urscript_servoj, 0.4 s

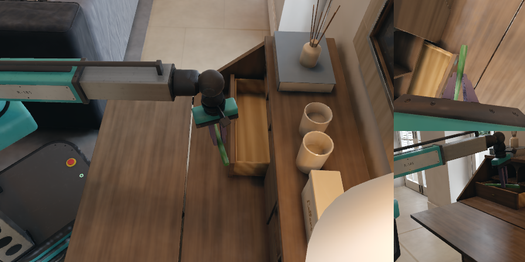R joints 49 97 231 0 -89 70, 564 -608 159, 9 -9 -99, -87 48 -12, 18. Torso joints 503. Camera 77 -1053 1125, 38 44 -81, 75 -66 -1
servoj([0.8530, 1.6897, 0.231, -0.0069, -1.5466, 1.2230])
rq_move(219)
set_torso([0.503])

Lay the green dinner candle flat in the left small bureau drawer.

servoj([0.7455, 1.6868, 0.263, -0.0227, -1.4545, 1.5240])
rq_move(239)
